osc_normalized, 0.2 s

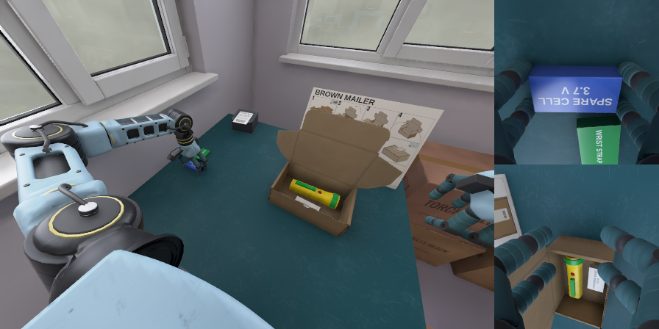R 469 -183 240, 34 2 -94, -94 -6 -34, 39, tips 19 -27 131, 19 28 131, -19 27 131, -19 -28 131. L 392 516 16, 0 0 -100, -5 100 0, 69, tips 19 41 131, 19 -44 132, -19 -44 132, -19 43 132. Base. Head 35 46. Camera 119 47 535, 57 40 -72, 57 -82 0

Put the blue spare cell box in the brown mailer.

[0.000, 0.000, 0.000, 0.000, 0.000, 0.000, 0.30, 0.000, 0.000, 0.000, 0.000, 0.000, 0.000, 0.000, 0.000, 0.000, 0.000, 0.000, 0.000, 0.000, 0.000, 0.000, 0.000, 0.000, 0.000, 0.08, 0.000, -0.044, -0.009, 0.000, 0.099, -0.013, 0.000, 0.097, -0.014, 0.000, -0.096, -0.013, 0.000, 0.000, 0.000, 0.000, 0.000]
